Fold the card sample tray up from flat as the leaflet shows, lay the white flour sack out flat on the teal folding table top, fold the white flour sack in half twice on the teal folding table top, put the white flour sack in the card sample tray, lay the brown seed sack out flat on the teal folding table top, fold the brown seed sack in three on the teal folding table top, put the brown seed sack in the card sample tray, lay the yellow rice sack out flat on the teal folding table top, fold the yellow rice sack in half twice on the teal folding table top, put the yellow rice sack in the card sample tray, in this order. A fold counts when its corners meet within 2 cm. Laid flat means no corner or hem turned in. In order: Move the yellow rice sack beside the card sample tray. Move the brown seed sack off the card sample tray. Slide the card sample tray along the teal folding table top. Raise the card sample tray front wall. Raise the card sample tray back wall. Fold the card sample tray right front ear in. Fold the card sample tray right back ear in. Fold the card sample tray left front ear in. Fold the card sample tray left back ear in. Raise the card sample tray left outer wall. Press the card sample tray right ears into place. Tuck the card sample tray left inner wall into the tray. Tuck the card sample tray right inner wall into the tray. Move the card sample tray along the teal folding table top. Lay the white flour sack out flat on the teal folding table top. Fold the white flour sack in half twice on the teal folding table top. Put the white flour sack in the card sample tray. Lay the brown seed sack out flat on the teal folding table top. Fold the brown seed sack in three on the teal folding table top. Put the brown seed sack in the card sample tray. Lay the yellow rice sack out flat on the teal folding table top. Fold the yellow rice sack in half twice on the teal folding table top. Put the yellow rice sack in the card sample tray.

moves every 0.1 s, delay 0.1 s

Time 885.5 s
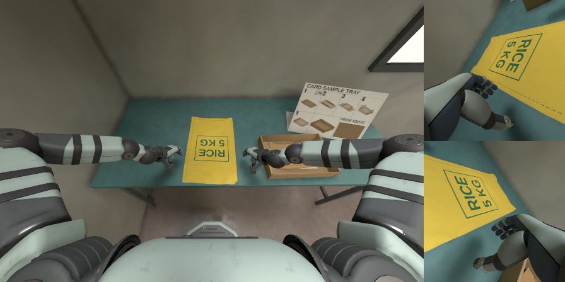C555 R544663332494600497467501594059t512503604i518575605m503576605r489576603e604567288 L453660330504600494462496408059t513497605i518425605m503425605r489424602e393563286 E500555

R490520468496504494500 L517516468495499507500
R494512480 L510509480
hold
L500500498
hold
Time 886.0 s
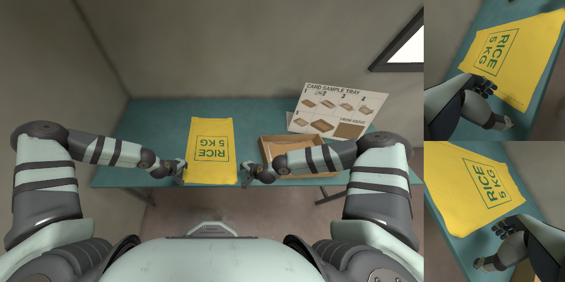C555 R540672319502600492472509596059t512503604i518575605m503576605r489576603e598572293 L459667317495599487464486408059t513497605i518425605m503425605r489424602e401566294 E500555

hold
hold
R492502492498489499500
R484505485496478498500
R480506483496474497500
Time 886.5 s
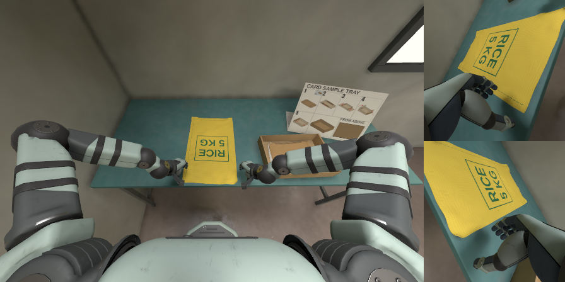C555 R539672318503599491466510593059t512503604i518575605m503576605r489576603e597572294 L459667317495599487464486408059t513497605i518425605m503425605r489424602e402566294 E500555

R482506484496475497500
R487509487497481499500
R493512491498489500500
R498514494499495500500
R501514496e499513500
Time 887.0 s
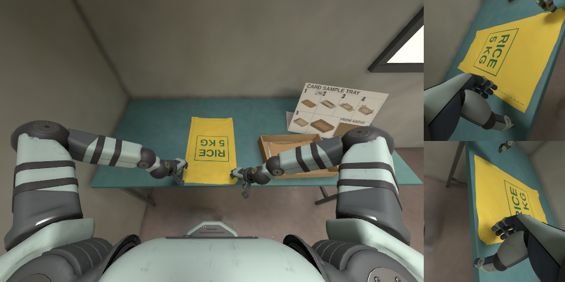C555 R531677311511598487434517573059t512503604i518575605m503576605r489576603e592573298 L459667317495599487464486408059t513497605i518425605m503425605r489424602e402566294 E500555

R504509495e504510497
R506503494
R506500493
R506500493
R507500493
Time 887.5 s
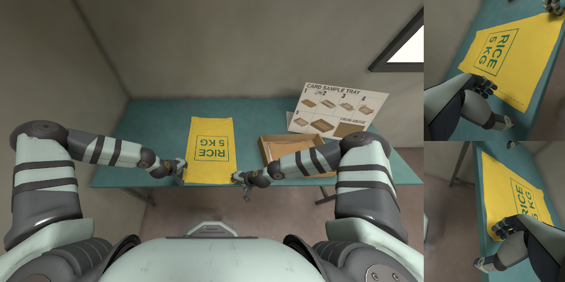C555 R533681308512598487433518572059t512503604i518575605m503576605r489576603e593576297 L459666317495599487464486408059t513497605i518425605m503425605r489424602e402566294 E500555

R506500493
R504501495
R503502497
R502503498
R501503498
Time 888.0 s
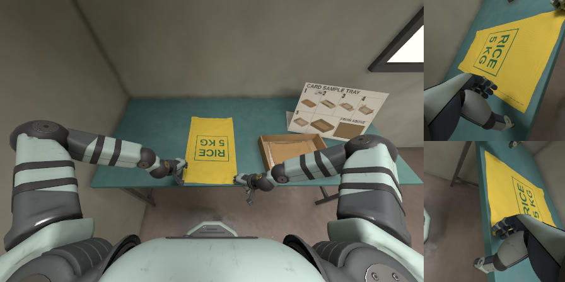C555 R536681306512598487433518572059t512503604i518575605m503576605r489576603e596577295 L459666317495599487464486408059t513497605i518425605m503425605r489424602e402566294 E500555

hold
hold
hold
R501500498
R501493497
R501486498
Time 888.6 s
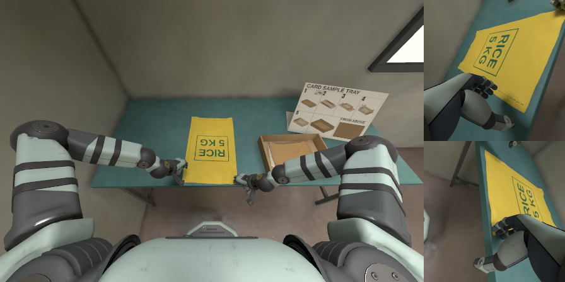C555 R536682306511599487433517572059t512503604i518575605m503576605r489576603e596577295 L459666317495599487464486408059t513497605i518425605m503425605r489424602e402566294 E500555

R501482503501503500500
R502483508502508501500
R504487515503515501500
R506490521503520502500
R506492523504522503500e502500500
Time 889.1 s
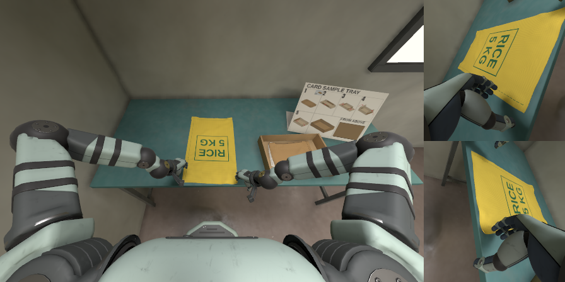C555 R537674310509599489442515580059t512503604i518575605m503576605r489576603e598572293 L459666317495599487464486408059t513497605i518425605m503425605r489424602e402566294 E500555

R506492522504522502500e499501501
R504495512502513501500
R501498504501504500500
hold
hold
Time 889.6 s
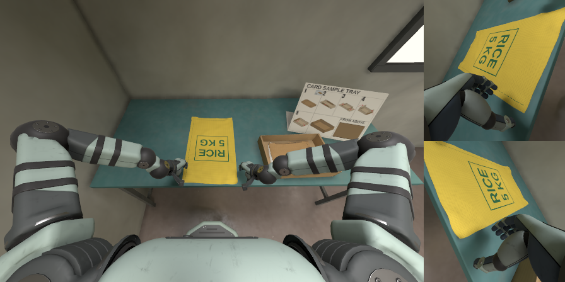C555 R539671318503600491468509594059t512503604i518575605m503576605r489576603e598572293 L459667317495599487464486408059t513497605i518425605m503425605r489424602e402566294 E500555

L500499499
hold
R499499498
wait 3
R482505494498497500500t500504500i500496500m500497500r500497500 L503513497t500497500i500504500m500503500r500503500
R465511490496495499500t500506500i500494500m500493500r500494500 L506526495t500494500i500506500m500507500r500507500
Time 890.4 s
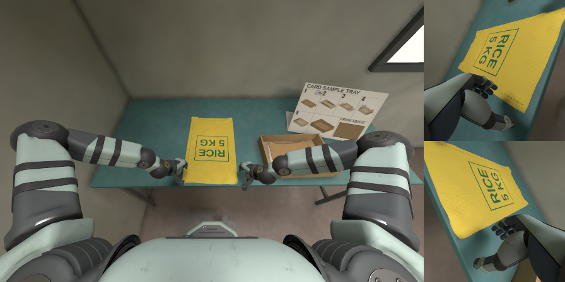C555 R539671318503600492467509594059t512503604i518575605m503576605r489576603e598572294 L459666317495599487464486408059t513497605i518425605m503425605r489424602e402566294 E500555

R467515491497496498500i500494500m500490500r500491500 L505529496t500491500m500505500r500510500
R478517495498497499500t500505500i500495500m500495500r500495500 L503525498t500496500i500505500m500505500r500505500
R490519496t500505500i500495500m500495500r500495500 L502522498t500497500i500505500m500505500r500504500
R498518497501499501500 L502519496501500500500t500497500
R502513494507500503500t500504500m500498500 L501513489507500497500t500490499i500505500m500503499
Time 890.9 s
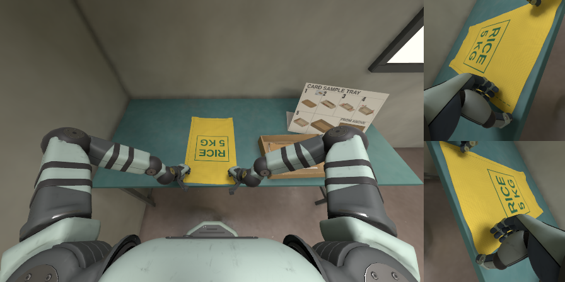C555 R526680315505599487462514591044t513511604i517567605m503567605r489567603e584578302 L462681316495599487464486408045t513490605i518433605m503433606r489433602e407576297 E500555

R502506491513500505500t501515498i500492499m500495499r500496500 L499506484513499495500t500500499i500501500m500501500
R502503490515501505500t500501500i500499500m501500500r500500499e516523487 L496505484514499495500t500499500r500501500e482528482
R501503494514501505500m500501500e512528487 L497505491514499496500t500502500e486533482
R502504497514501505500r500502500e503531489 L497505495514499496500e493536483
R502504498515501505500e496536489 L497506496514499496500m501500500e497538483
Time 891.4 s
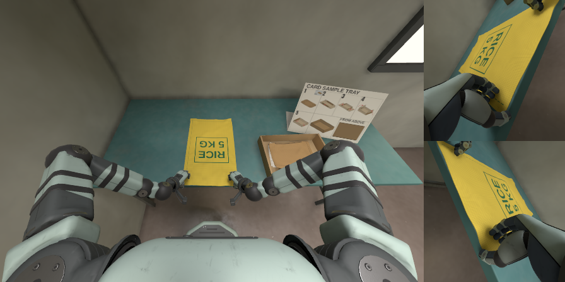C555 R526684313498600507461492592034t513517604i517563605m504564605r489564602e588589298 L462684312502600508465508407038t513486604i518435605m503435605r489435602e400589291 E500555

R502504498515501505500m500502501e494541486 L497506497515500496500e500540481
R501504497516501505500e496545479 L497506496516500496500e503541479
R501505497519501506500e497549470 L498507496518499495500m500501501e506543475
R502505497518501505500e498543469 L498506496518499495500m500502501e506538473
R502503498512501503500e498524480 L498504497511499497500i500501500e504523482
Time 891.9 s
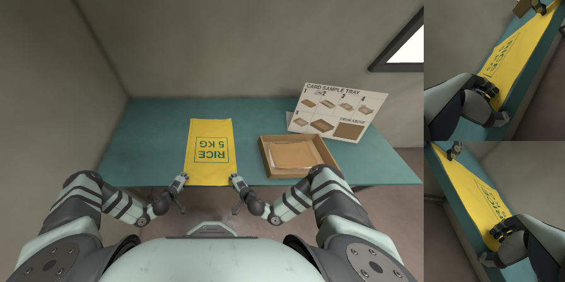C555 R526686312488593536464463585038t513514604i517564605m503566605r489565602e587611288 L461686311510592537467538414040t513487604i518435605m504434605r489435602e401610280 E500555

Rm500499500 Lm500503500
Lm500504500
Rm500499500 Li499502500
Rm500499500 Lt499499501m499504500
Rt500501500r500499500 Lr500501500
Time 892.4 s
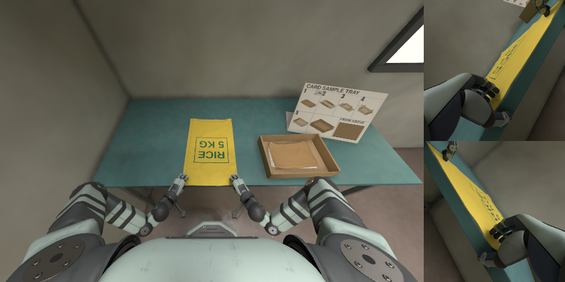C555 R527687312486588545466453581038t513514604i518565605m503566605r489565602e586618283 L461687311512588546469547418040t513487604i518435605m504434606r489435602e402616276 E500555

R499500498503501501500t500504500i500496500m500495500r500495500e505509488 L500502498503500500500t500499500i500504500m500506499r500505500e501507494
R498500496508501502500t500505500r500495500e508520471 L500502496508499499500t500500499i500505500m500506499r500505500e503517485
R499500495511502502500t500505500i500495500m500494500r500495500e507524463 L501502495511498498500m500502499r500505500e503522475
R500500495512502502500t500504500i500496500m500494500r500494500e503523463 L501502495511498498500i500505500r500505500e501522468
R500501496512502502500t500504500i500496500m500495500e499520466 L500502495511498498500i500506500e501521467
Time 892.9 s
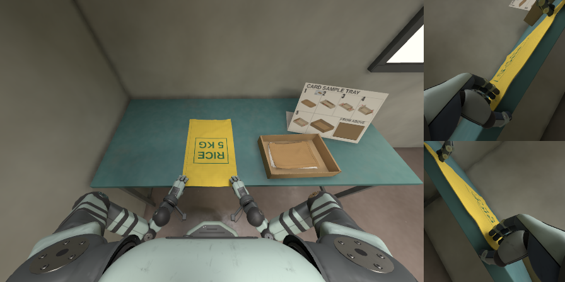C555 R526687311485582555468443576029t513519604i517560605m503560606r489560602e589624273 L462687310513581557471558424037t513487604i517438606m503437605r489441602e403622269 E500555

R500501496512502503500t500501500i500499500m500499500e496519468 L500502495512498498500m500499500e504520467
R499501496512502503500t501512497i500493498m500495498r500496500e493517470 L501502496512498498500t500492500i500505499m500502500e507518469
R499501496512502502500t500501500i500499500m500498499r500500499e490516471 L501502496512498498500t500499500i500503499m500500501e509517470
R500500497508502501500t500506499i500497500m500497499r500498500e492511480 L500501496508499498500t500497500i500504499m500503500e508511479
R500500498503501501500r500497500 Lt500496500m500505500e503504492
